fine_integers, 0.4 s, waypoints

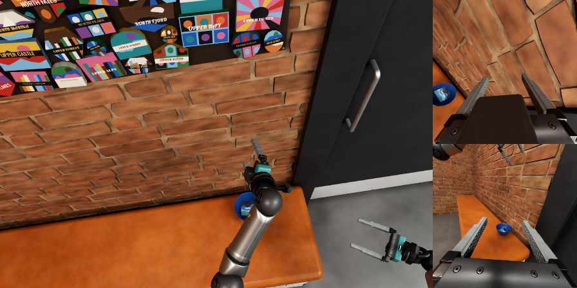R 386 -204 852, 54 84 -7, 84 -53 3, 80. L 633 115 1078, 87 8 -48, 47 -40 79, 76. Camera 154 179 2045, 48 3 -88, -12 -99 -11
38627,-20395,85164,-16709,-9551,-15865,8000,63309,11526,107767,19322,13271,12060,7616

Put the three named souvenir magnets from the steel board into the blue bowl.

38633,-20364,85160,-16705,-9550,-15863,8000,63602,11080,122856,19613,10463,14399,7616
